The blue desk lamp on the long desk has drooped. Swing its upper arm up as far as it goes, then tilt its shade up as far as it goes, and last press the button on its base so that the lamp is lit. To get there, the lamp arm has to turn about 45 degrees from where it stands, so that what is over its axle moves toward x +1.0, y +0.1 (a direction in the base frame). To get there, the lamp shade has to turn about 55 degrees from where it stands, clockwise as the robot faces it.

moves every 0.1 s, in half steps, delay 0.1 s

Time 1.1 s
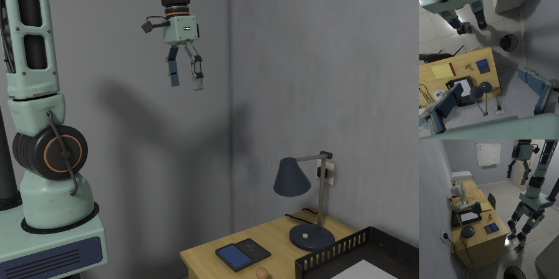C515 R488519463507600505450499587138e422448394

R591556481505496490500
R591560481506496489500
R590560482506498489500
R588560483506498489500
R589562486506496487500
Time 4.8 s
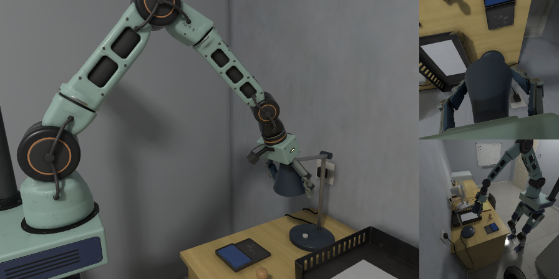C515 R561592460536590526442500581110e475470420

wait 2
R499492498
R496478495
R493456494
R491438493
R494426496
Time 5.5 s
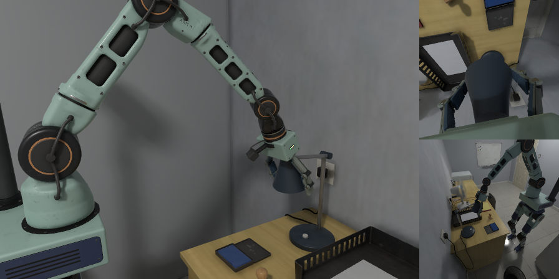C515 R560588460535590525442500581110e472468419

R497424499
R503424503
R507426506
R512430508
R514436509
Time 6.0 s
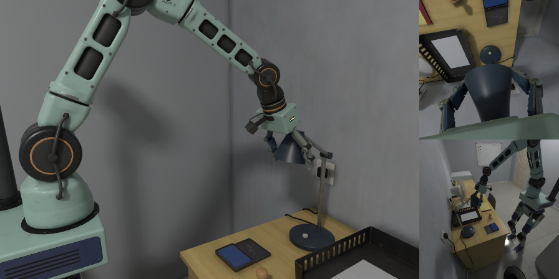C515 R560569459535590525442500581110e463462417

R515444511
R513456512
R509470507
R506482504
hold
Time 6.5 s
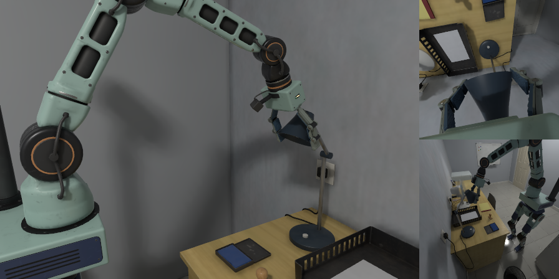C515 R564557462535590525442500581110e462461417

hold
R500498500
hold
R500496500
R497492497
R493486494
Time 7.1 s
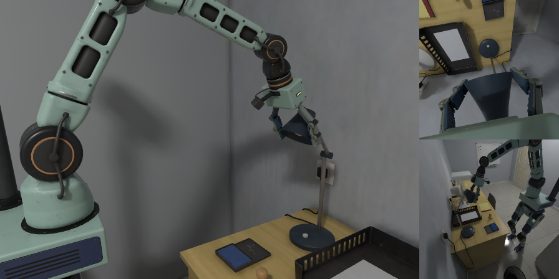C515 R564556462535590525442500581109e462461417

R488476492
R485466489
R485460489
R486458491
R491458495
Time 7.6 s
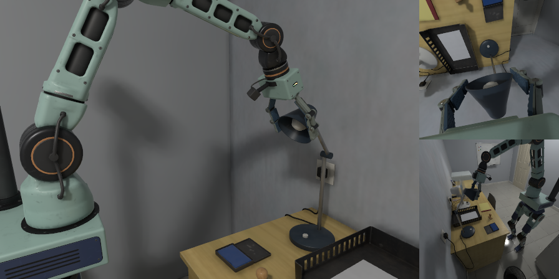C515 R561548460536590525442500581110e457458415

R495458498
R500464500
R503472501
R503482503
R503488503
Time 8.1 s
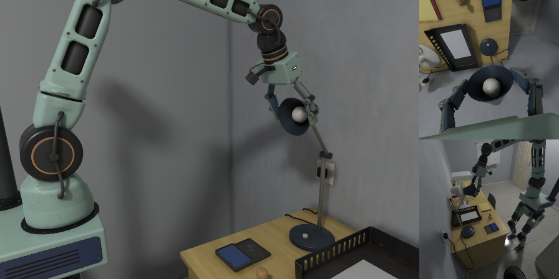C515 R560539460535590525442500581110e454457413

hold
hold
hold
R494498496
R491502495500500500528
hold
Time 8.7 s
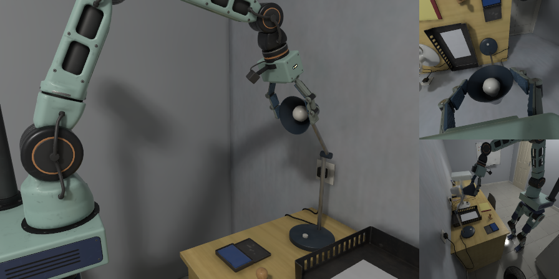C515 R561539460536590525442500581109e454456413

hold
hold
hold
hold
R497502499
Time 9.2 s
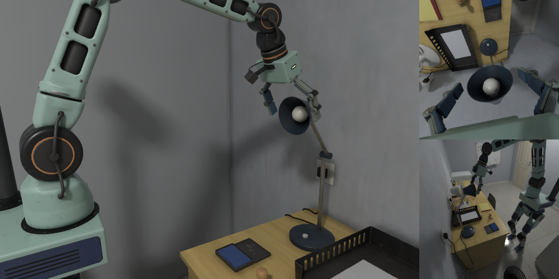C515 R560539459536590525442500581138e454456413

R487502490
R473506481
R451516463502500499500
R433534451
R433556451
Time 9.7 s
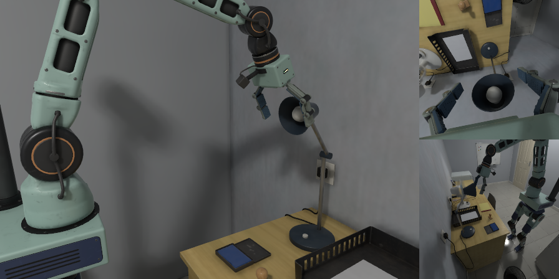C515 R552542454536590526442500581138e449454409

R442578461500500500460
R457596472500500500460
R469604480502500499460
R483608490502500499460
R497608499500500500460
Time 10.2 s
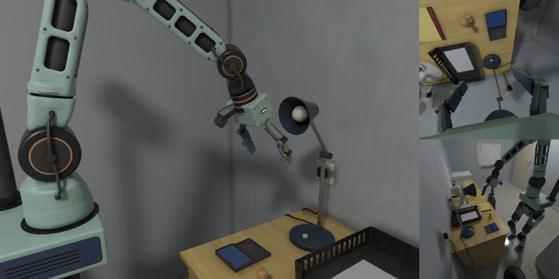C515 R540565445537589527442500581113e443452405

R509612507500500500460
R519610516499500498460
R528604523499500498460
R536600531502500499460
R546594540502498499460
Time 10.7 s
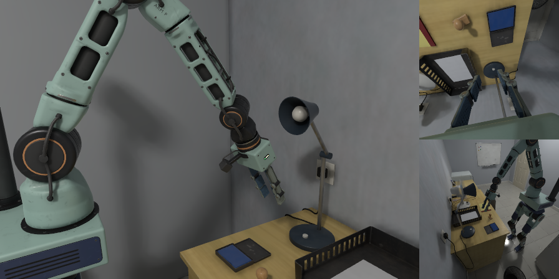C515 R544594449538589527442500581041e465461408

R554586543501498497466
R558578550
R565572556501500497500
R570564558503500497500
R574562561
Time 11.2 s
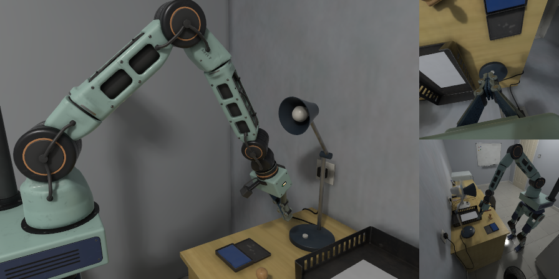C515 R559616461538588528442500581000e487480415

R574556561
R569550561501498497500e522580567
R558546550502498495500e519574553
R545540538e516562535
R528532523e515546516
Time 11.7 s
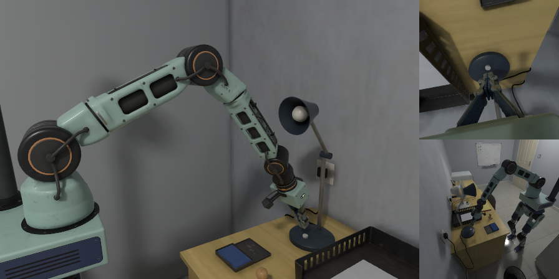C515 R576632475539587529441500581000e496501431

R514520514
R506510504
hold
hold
hold
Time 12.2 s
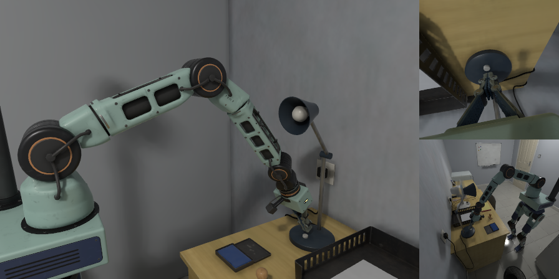C515 R579636477540587529441500581000e498508433

R500502500
R499508498
R499514496
R499518498
R500518500
R500516500
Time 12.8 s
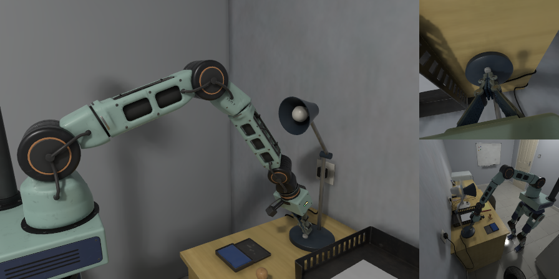C515 R578638477540587529441500581000e499510432

R500512500
R500512500
R500514500
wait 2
R491498495500500500540
R482482488500500500540
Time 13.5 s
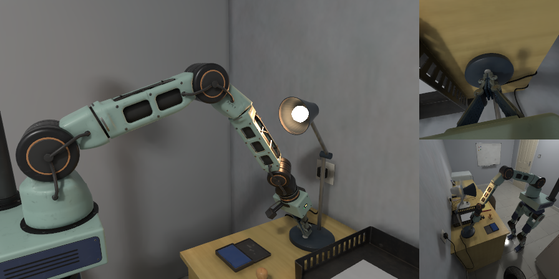C515 R578639477541586530441500581000e500511431

R466462475499500503540
R454448466497500503540
R446448461496502506540
R440452457494502511540
R439458455491500514540
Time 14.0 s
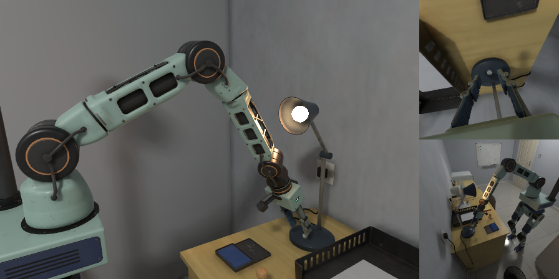C515 R569630470539588528441500581054e496497425

R437462456491500514540
R437466454492502512540
R436470452493502509540
R440472457495500509527
R449478464496500506500
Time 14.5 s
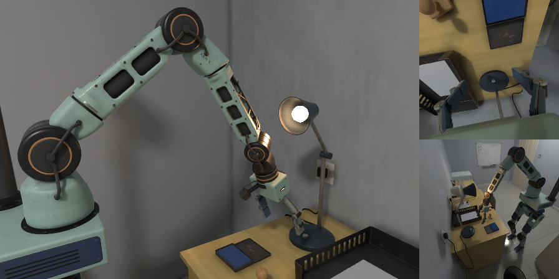C515 R552620458530593522442500581125e485482426

R466486473
R479492485
R491496493
hold
hold
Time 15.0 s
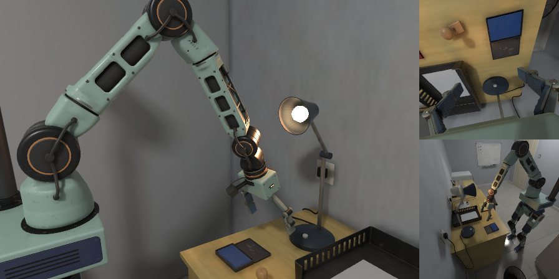C515 R544616452528594520442500581138e480475422

hold
hold
hold
hold
hold
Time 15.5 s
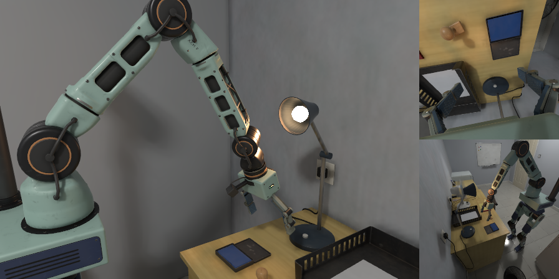C515 R544616452528594520442500581138e480475422

hold
hold
hold
hold
hold
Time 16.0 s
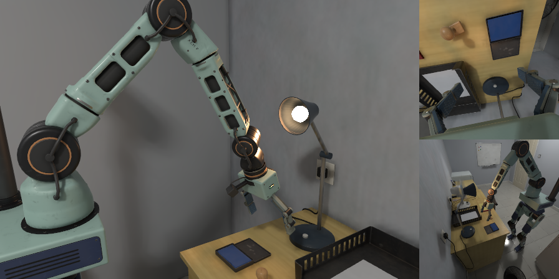C515 R544616452528594520442500581138e480475422

done
